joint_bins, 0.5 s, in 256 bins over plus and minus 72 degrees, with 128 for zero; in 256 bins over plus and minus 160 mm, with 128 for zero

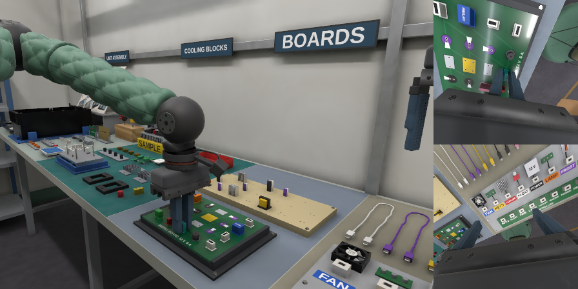R joints 106 27 -87 98 -75 98 -107, 740 8 231, 0 0 -100, 0 -100 0, 110. L joints -37 112 32 137 97 -72 -15, 517 349 26, 0 0 -100, -96 -28 0, 14. Torso joints 467. Camera 332 -116 308, 48 85 -23, 87 -49 1

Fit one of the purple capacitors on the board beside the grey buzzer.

128 128 128 128 128 128 128 255 132 128 129 128 132 125 127 32 128
